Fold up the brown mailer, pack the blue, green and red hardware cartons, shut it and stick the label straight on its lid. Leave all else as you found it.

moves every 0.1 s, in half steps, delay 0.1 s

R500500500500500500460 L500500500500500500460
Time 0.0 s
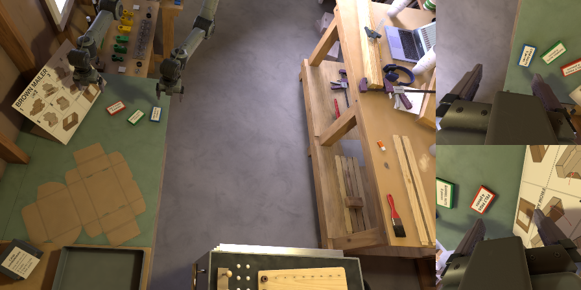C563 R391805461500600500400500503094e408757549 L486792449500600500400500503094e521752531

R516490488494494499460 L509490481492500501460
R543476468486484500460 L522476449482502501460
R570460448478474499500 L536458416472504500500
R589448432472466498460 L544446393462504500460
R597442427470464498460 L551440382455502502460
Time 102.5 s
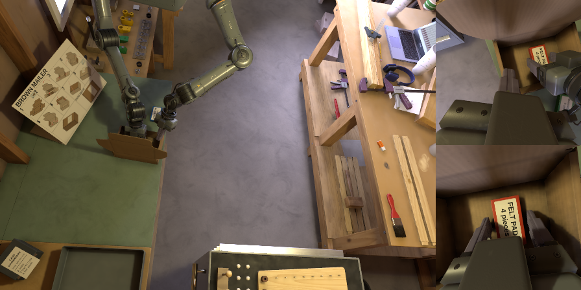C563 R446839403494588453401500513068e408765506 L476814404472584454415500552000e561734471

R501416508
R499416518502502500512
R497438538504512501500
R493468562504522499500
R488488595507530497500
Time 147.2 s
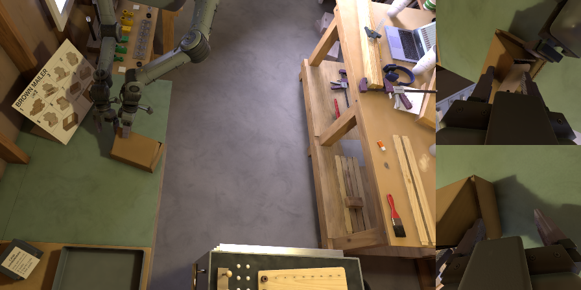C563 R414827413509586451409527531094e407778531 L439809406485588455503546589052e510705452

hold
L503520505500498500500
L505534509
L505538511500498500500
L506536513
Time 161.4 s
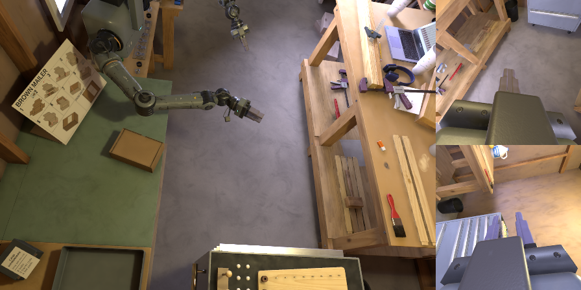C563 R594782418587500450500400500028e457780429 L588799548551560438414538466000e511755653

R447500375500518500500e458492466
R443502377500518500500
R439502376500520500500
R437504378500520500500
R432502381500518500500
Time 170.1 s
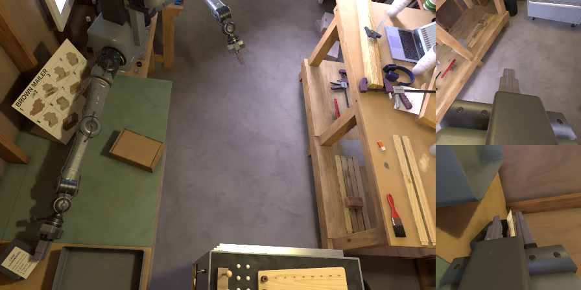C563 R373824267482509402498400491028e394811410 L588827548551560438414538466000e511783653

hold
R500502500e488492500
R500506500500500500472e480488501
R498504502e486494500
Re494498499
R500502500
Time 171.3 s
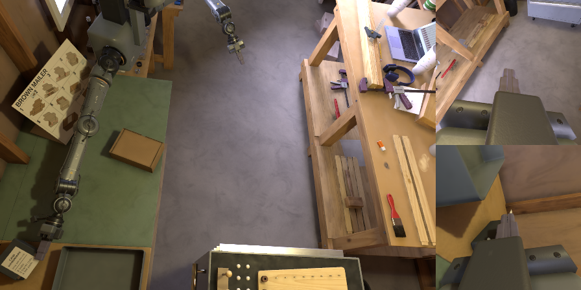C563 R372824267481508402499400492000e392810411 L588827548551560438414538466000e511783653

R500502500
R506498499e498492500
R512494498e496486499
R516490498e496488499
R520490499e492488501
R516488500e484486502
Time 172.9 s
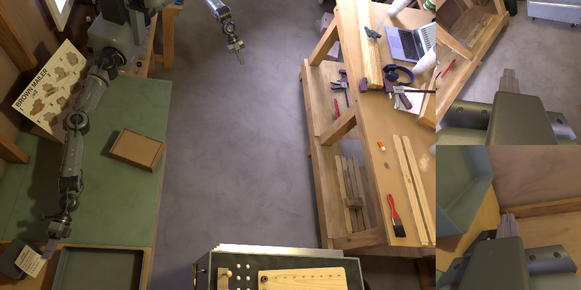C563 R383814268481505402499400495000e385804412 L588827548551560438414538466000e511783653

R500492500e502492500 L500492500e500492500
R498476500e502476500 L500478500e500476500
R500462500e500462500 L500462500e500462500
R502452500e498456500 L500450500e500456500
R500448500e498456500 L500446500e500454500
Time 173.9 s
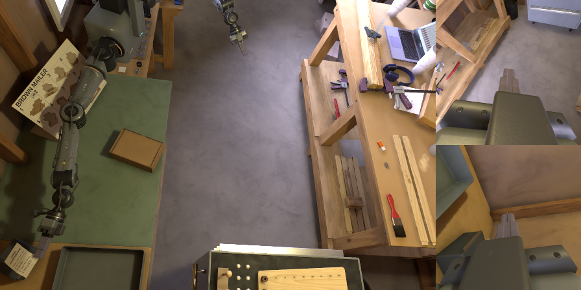C563 R383793268481505402499400495000e385785412 L588807548551560438414538466000e511764653

R500478500e502466500 L500478500e502470500
R500492500
hold
hold
hold
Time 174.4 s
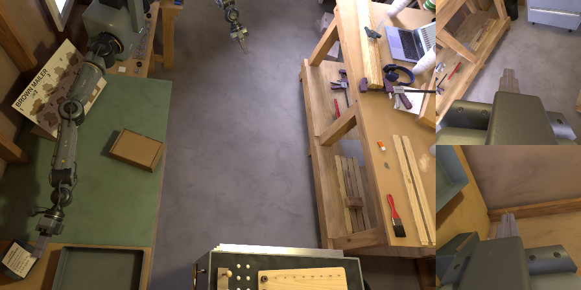C563 R383791268481505402499400495000e385781412 L588805548550560438414538466000e511760653

hold
R538500503498492502500
R577500509497484506500
R603502513497478508500
R619502517497474508500
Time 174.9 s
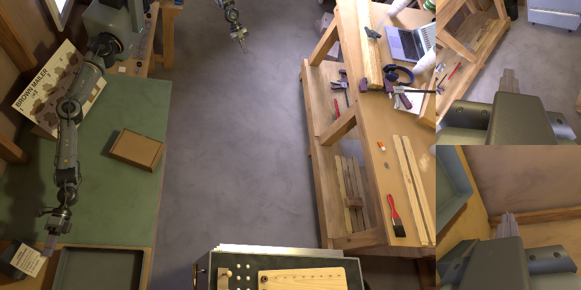C563 R397791269492503400503400497000e383780412 L588804548551560438414538466000e511760653

R626502524497472510500
R627500529495470509500
R627502533495470509500
R626504536495470509500
R625502542495468509500
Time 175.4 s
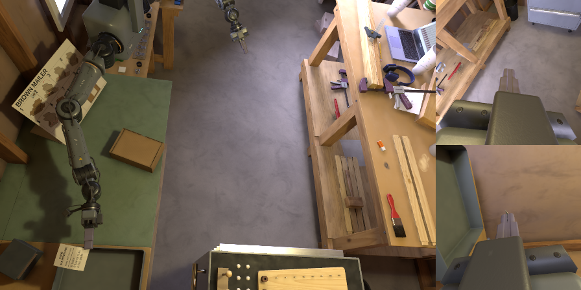C563 R433791277519499402512401503000e383780412 L588804548551560438414538466000e511760653

R625502546495468509500
R622502550494468511500
R622504554494468511500
R619502560495468509500
R618502564497468510500
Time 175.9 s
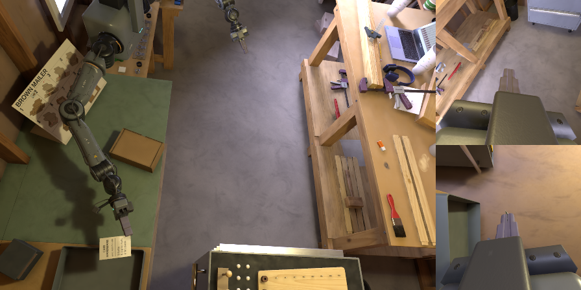C563 R467792292548498412519403513000e386781411 L588804548551560438414538466000e511760653

R616504567494466511500
R611504571494464511500
R608502574495464509500
R608502578495462507500
R603504586495460505500
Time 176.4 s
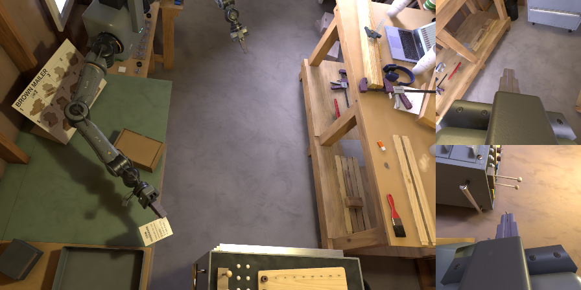C563 R498793312574499433522406525000e392782410 L588804548551560438414538466000e511760653

R598502591495460503500e525498496
R593500596498460502500e527498496
R591500600498460500500e529500496
R584502603496462499500e529500498
R580500607496464499500
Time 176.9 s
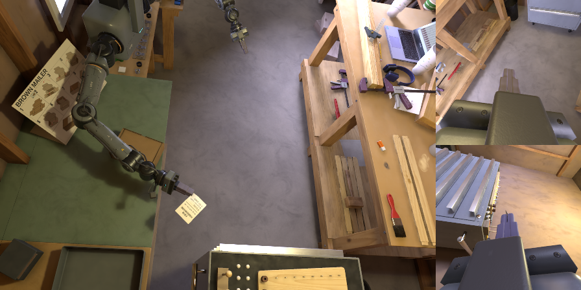C563 R524793339594499465512407535000e400782410 L588804548551560438414538466000e511760653

R575502610498464502500
R569502613498462502500
R564500616496462501500
R557502619496462501500
R551502623498462502500
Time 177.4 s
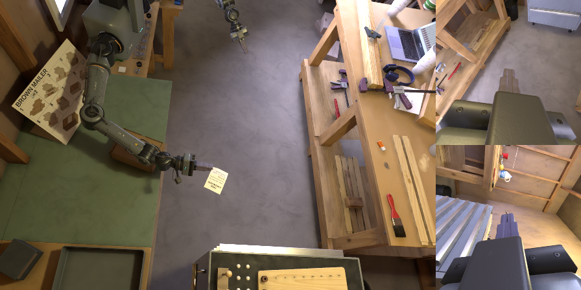C563 R543794371600500500499409540000e408782410 L588804548551560438414538466000e511760653

R542502625498460502500e534496503
R532504626501456504500e532492503
R526504627507452507500e538492503
R520508626510448512500e547496509
R518512628512446516500 L500500500
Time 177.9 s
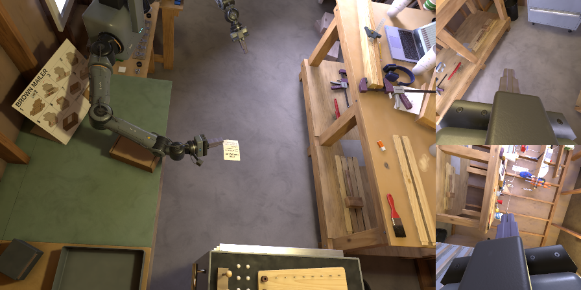C563 R553795406590504543488407534000e418781411 L588804548551560438414538466000e511760653

R516512630514446516500
R512512629514446516500
R509514631512446516500
R507516630512448514500
R503516630514448514500
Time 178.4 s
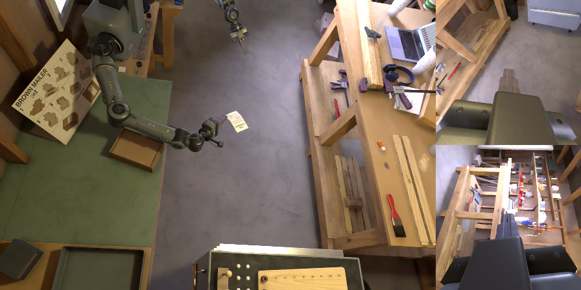C563 R556799442556507582489402516000e437783417 L588804548551560438414538466000e511760653

R500516627514448516500
R498516623512450514500
R498514615510454512500
R494514594508462511500
R494508568507472509500
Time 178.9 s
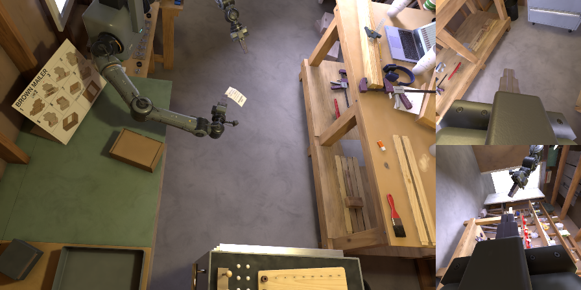C563 R556803475514501599499400502000e459789431 L588804548551560438414538466000e511760653

R497506534503486505500
R499502510
hold
hold
hold
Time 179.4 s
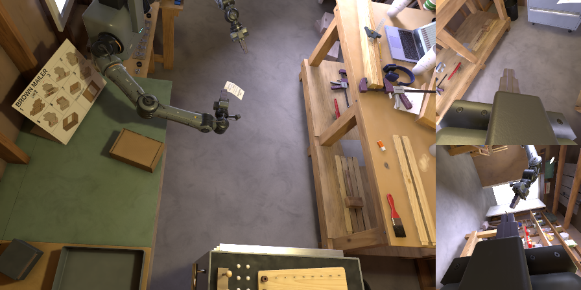C563 R555804479508500600501400500000e461789434 L588804548551560438414538466000e511760653

hold
B500501498
B502503494
B504506487
B505509480
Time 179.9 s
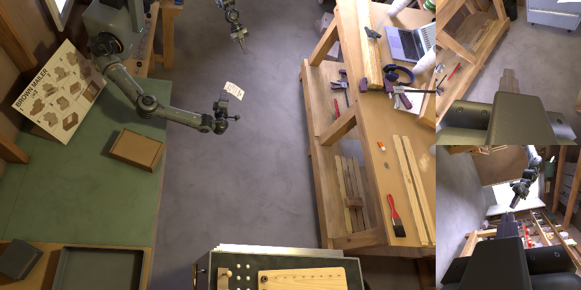C563 R554804477510500599501400500000e460789434 L589804545549560437413537468000e514760652

B507513473
B509516467
B510519461
B512521455
B514523449
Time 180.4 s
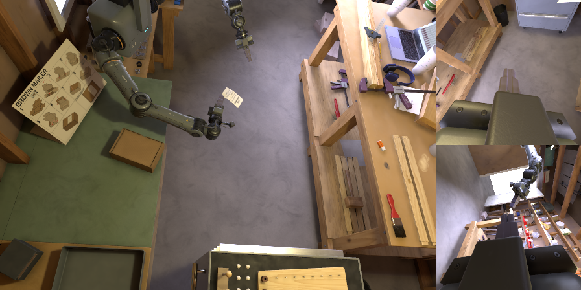C563 R550804466524500597501400500000e451789435 L594804529540560431409538480000e534760644

B516526443
B517528439
B518530435
R500500500500498500500 B519532431
B521534427
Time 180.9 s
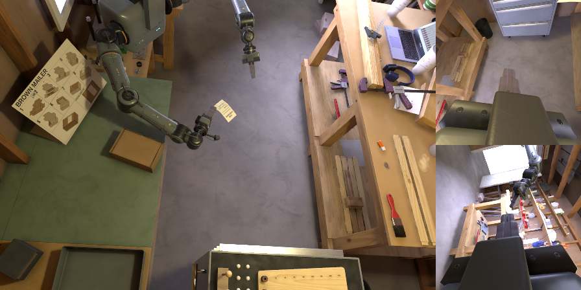C563 R539804446546500589501400500000e435789441 L596804497522560424407537502000e566760624

B522535424
B522536422
B523536420
R500500500 B524537419
B524537418
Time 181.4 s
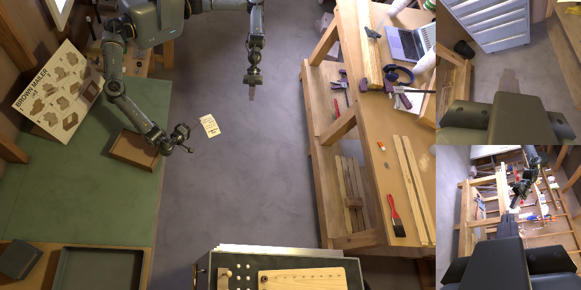C563 R519804427571500571500400500000e419789453 L588804458498560420412537530000e598760588

B523537418
B523537418
B523537419
B523536421
B522535423
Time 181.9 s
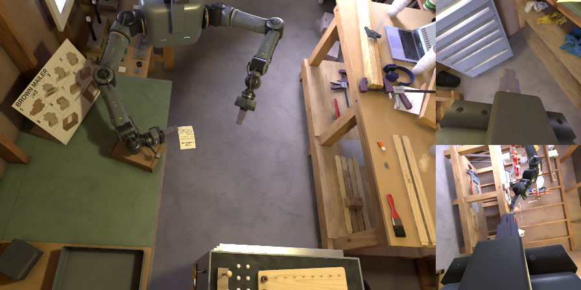C563 R493804414589500545500400500000e406789471 L569804422473560425426537556000e618760542

B521534426
B520533429
B519531433
B517529437
B516527442
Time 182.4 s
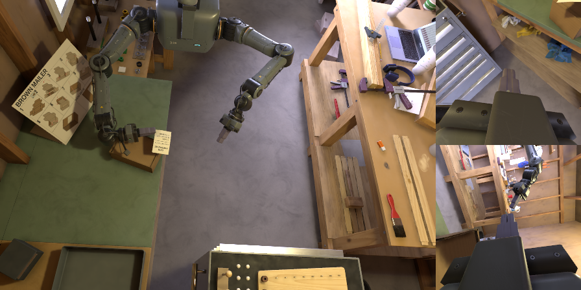C563 R468804410598500520500400500000e399789488 L544804397454560435444538574000e623760500

B515524447
B513522452
B511520458
B509517464
B508514470
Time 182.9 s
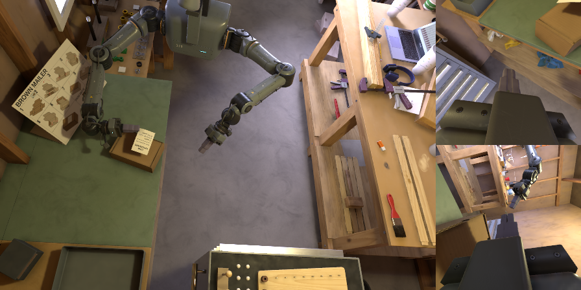C563 R452804411600500502500400500000e398789500 L524804385444560444458538583000e621760472

B506511477
B504507484
B502504491
hold
hold
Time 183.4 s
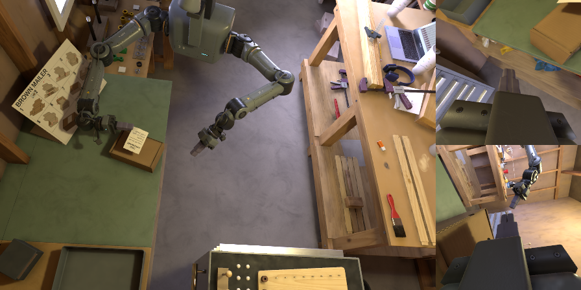C563 R447804412600500497500400499000e398789504 L517804382441560447462538585000e619760464

hold
hold
L473510502
L442520508500502500500
L414526510
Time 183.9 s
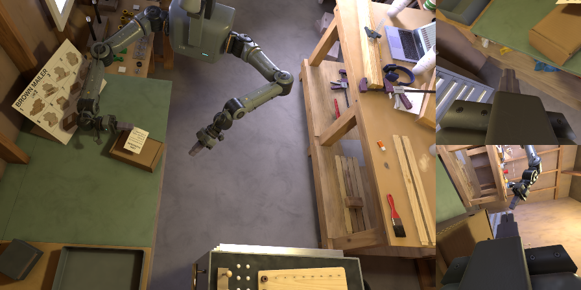C563 R447804412600500497500400499000e398789504 L511807383440560447463537585000e615761462

L398528509500502500500e426500465
L387526510500504500500e414500465
R498502500502500500500 L385518510500504500500e408502468
R488516500512502500500 L384512507e401502473
R476532501522502499500 L382504505e396500481
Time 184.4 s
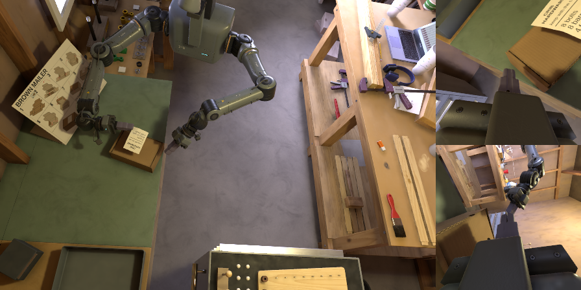C563 R446805412600500496500400496000e398790504 L480812386439561449465537586000e590761453

R474542500529502498500 L382500503e391502488
R482544499529502498500 L383498501e389504496
R492538501520502499500 L389496502e390504504
R498530500512500502500 L399496501e397506511
R498528500 L421498501e417506514
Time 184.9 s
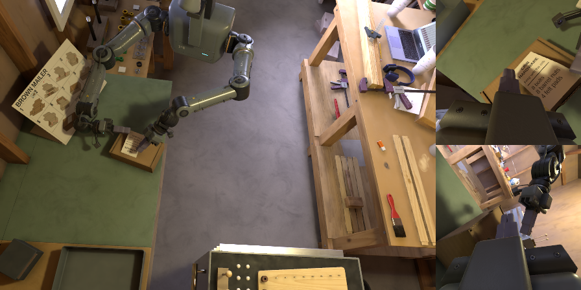C563 R441816412600500495499403475000e401794502 L449812387439561449465537586000e560762453

R500522500 L446496498
R502516500 L474498496
hold
L502498500
hold
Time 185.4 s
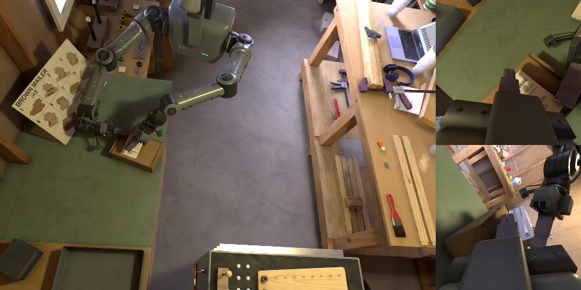C563 R442819412600500495499403474000e402796501 L441812387439561449465537586000e551763455

L500500500500502500500
hold
L500512500
L500532500
L500544500
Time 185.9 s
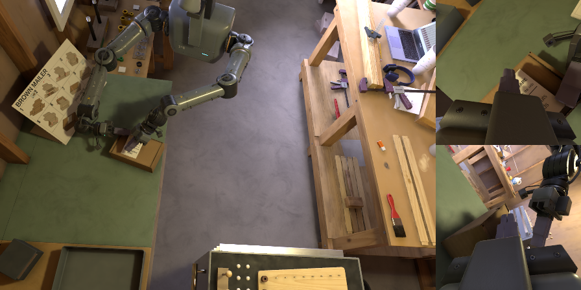C563 R442819412600500495499403474000e402796501 L441815387439561449466537586000e551765454

L500540500
L500530500
L502526500
R500500500500500500514 L500518500
R500500500 L500516500
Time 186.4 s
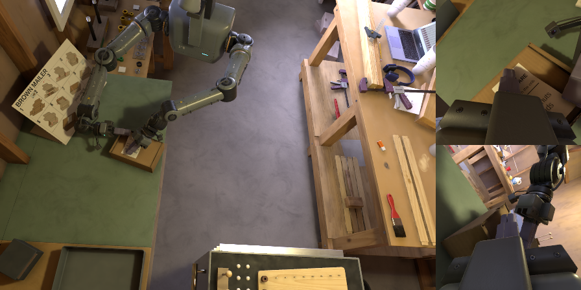C563 R442819412600501495499403474000e402795501 L441822387438560449466537586000e552769454

hold
hold
L502514502
hold
R500500502
R500494502
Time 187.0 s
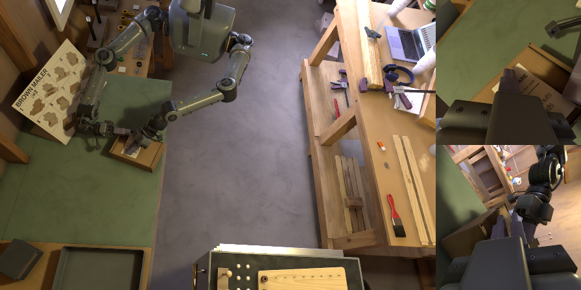C563 R442819412600501495499403475014e402795501 L441822386438560449466538586000e552769453

R502492512
R506494531
R506492545
R509486548
R511468548500500498533
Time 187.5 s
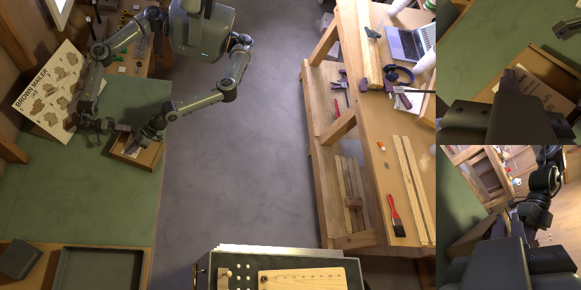C563 R443816419600501495499403474014e392793511 L441822386438560449466538586000e552769453

R511442548
R512422546500500500500 L501504504
R512416542 L503488507e498486502
R509424534 L506480515e510480501
R507442521 L510486530e521482497
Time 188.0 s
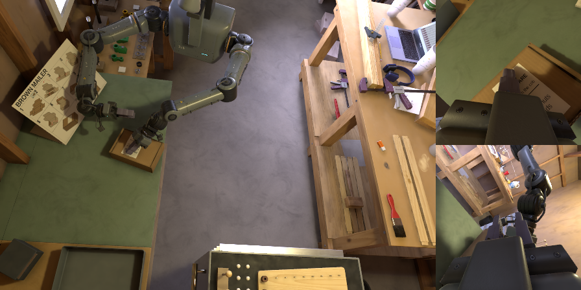C563 R446798431600500495499403474041e382786524 L442820387438560449466537586000e553767454

R505464509 L511498536e527490496
L512506530e525498496
L507514521e513504496
L503526510e508508499
L499526504
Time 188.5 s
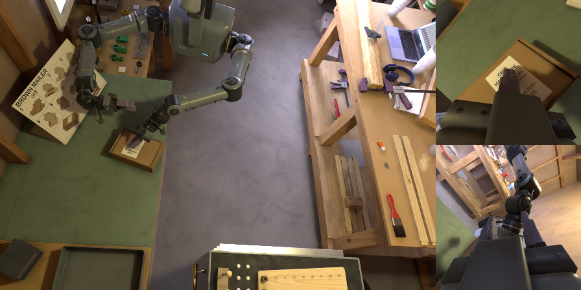C563 R447792433600500495499403474047e381785525 L444821395439560449466537586000e558767452

L500516502
R500500502 L501506504
L501488506
L506480517
L512486532
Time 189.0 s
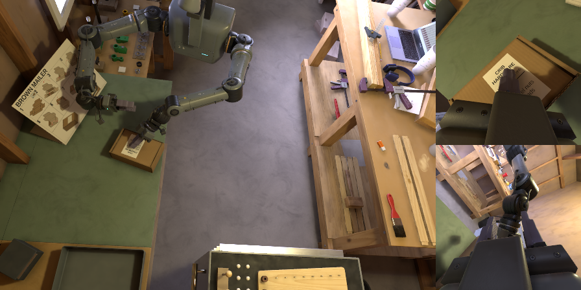C563 R447792433600500495499403474047e381785525 L444821396438560449466537586000e559765452

L513498536
L512508532
L507518523e512498500
L503528510
L499526504
